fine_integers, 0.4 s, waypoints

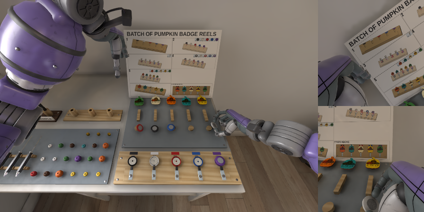R 448 -216 27, 10 56 -82, 99 -17 0, 15, tips 17 26 106, 17 67 108, 7 45 65, -11 42 57. L 563 125 236, -1 0 -100, -100 0 1, 96, tips 15 12 123, 21 -106 124, 4 -106 125, -13 -107 122. Base. Head 0 50. Camera 177 0 477, 64 0 -77, 0 -100 0
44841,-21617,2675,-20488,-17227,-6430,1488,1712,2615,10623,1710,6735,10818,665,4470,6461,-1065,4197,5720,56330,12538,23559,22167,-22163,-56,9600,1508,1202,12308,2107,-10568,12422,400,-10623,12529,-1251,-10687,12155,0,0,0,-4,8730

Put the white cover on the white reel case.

40676,-14150,2835,-17125,-22389,-4843,44,1705,2844,10518,1788,6280,10644,666,4480,6463,-1069,4200,5710,56331,12543,23558,22168,-22162,-56,9600,1508,1202,12308,2107,-10568,12423,400,-10622,12529,-1251,-10689,12155,3,4,0,7,8731
